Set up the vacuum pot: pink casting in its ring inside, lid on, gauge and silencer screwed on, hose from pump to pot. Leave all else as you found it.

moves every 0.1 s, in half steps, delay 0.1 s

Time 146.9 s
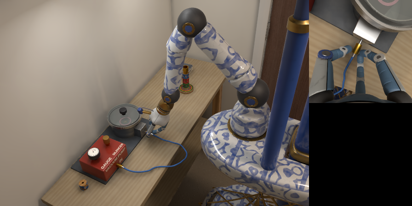C540 R477759505462592512549509587015t500468646i506502647m493504648e521623493

R514504483502498504500t500504501
R505502486t500504500
R501500492t500506500
Rt500506499
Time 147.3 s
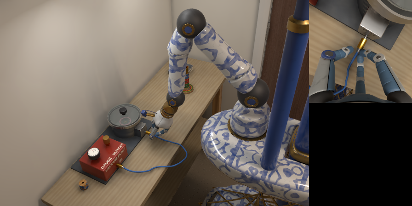C540 R479760502460591513548509587012t500472647i506502647m493503648e520623492

Rt500505500
Rt500505500
Rt500505500
Rt500505500
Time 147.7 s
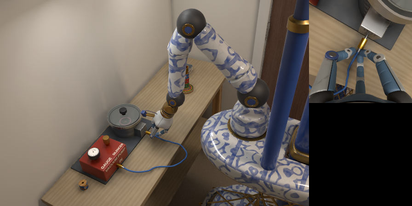C540 R479760502460591513548509587008t500479647i506503647m493503648e520623492

Rt500505500i496498499m506497498
Rt500503499i494497497m508496496
R498498502498500498500t500509496i486492492m516492491
R496498504498500496500t500515492i479488485m522488484
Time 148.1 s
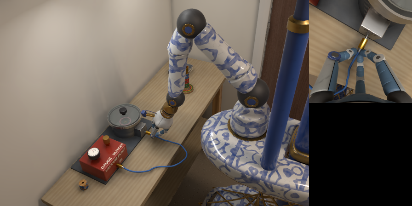C540 R479760502460591513548509587005t500482647i506503648m494502648e520623492

R491498505t500516492i478487484m523488484
R487500507m523489484
R483500508
R481498510
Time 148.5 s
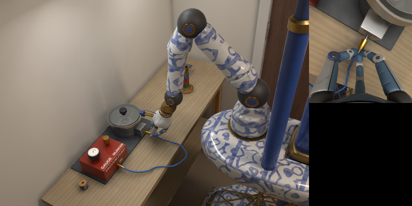C540 R478760502462592512548508587003t500483646i505503647m495500647e521623492

R479498512
R476500514
R474500515
R474500515
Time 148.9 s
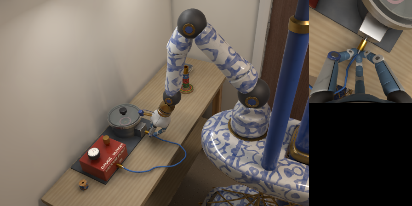C540 R477759503462592512548508587003t500483647i503503647m493499648e520623492

R477498512
R479498512
hold
hold
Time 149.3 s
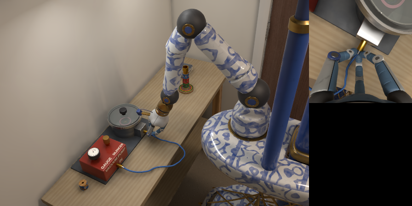C540 R475759504463592511548508588003t500483647i501503646m492499648e520623493

R481500510
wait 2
R487500507
R496500504
R500500500
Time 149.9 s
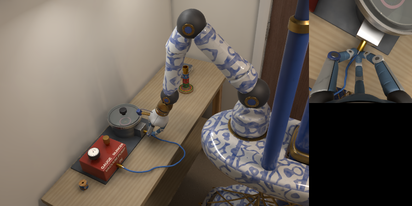C540 R475759504463592511548508588003t500483647i501503646m492499648e520623493

R502500498
hold
hold
hold
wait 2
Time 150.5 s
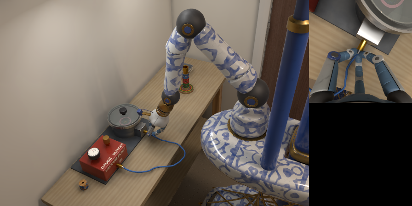C540 R475759504462592512548509587003t500483647i501503646m492498648e520623492

R502502498
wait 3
Rt500495498i505501500m499507500
hold
Rt500495498i505501500m500506500
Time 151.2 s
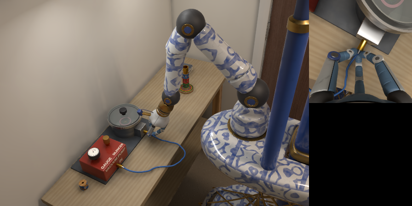C540 R476760504462592512548509587004t500482646i502503647m492499648e520623492

Rt500493500m502502499
Rt500489501i501499500
Rt500488502i502498500
Ri501498500
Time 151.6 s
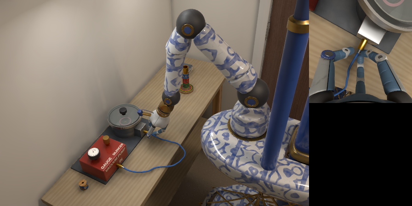C540 R476760503462592512548509587014t500473645i506505646m492504647e520623492

hold
hold
R498498500t500511500i514506500m489507499
R500492500t500505500i524513499m482511499
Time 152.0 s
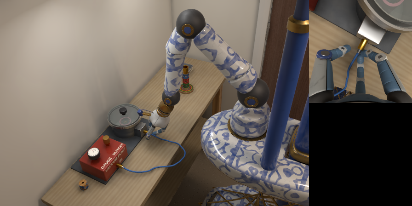C540 R476760504462592512548509587019t500465647i507505646m492504647e520623492

R508474497t500497500i532517498m478513500
R517454496t500491500i523513499m483510500
R521426494498500500500i508505501
R515406493i499500502
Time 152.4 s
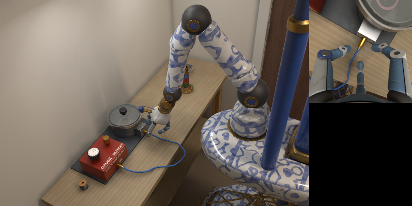C540 R478753503462592512548509587059t500464647i536521645m470517647e525619491

R502400498m498501500
R488406501
R488416503498500500500i499499500
R496426500
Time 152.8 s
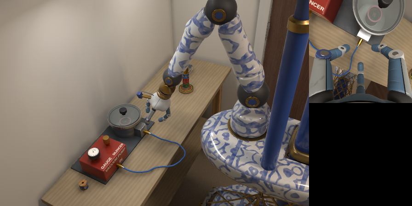C540 R478733503461592511548509587060t500462647i533520647m468519646e543608483

R502442500
R502462498
R500482500
hold
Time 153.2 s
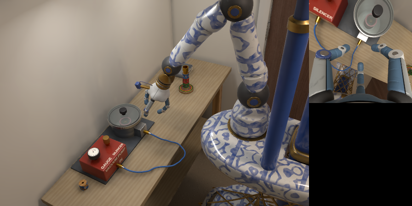C540 R478722502461592511548510587060t500462647i533519647m468519646e553604479

hold
hold
hold
hold
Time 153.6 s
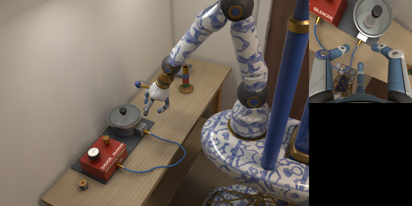C540 R478722503462592511548510587060t500462647i533519647m468519646e554604479

hold
hold
hold
hold
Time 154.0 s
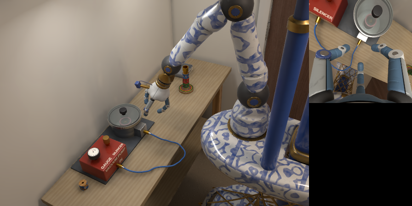C540 R478722503462592511548510587060t500462647i533519647m468519646e554604479

done
